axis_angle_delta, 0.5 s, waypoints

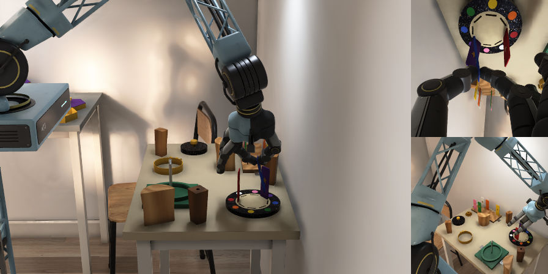R 706 -8 941, 17 43 -89, -98 19 -9, 0, tips 0 -13 175, 30 94 176, 0 8 178, -30 94 176. Camera 561 -1280 1462, 1 94 -34, 100 -1 -1

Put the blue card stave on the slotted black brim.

position: 0.5 -0.2 -2.5; rotation: -0.36 -0.89 -0.29 0.3; thumb: 0.0 1.0 -0.4; index: 0.0 0.0 0.0; middle: 0.0 -1.5 -0.7; ring: 0.0 0.1 0.0
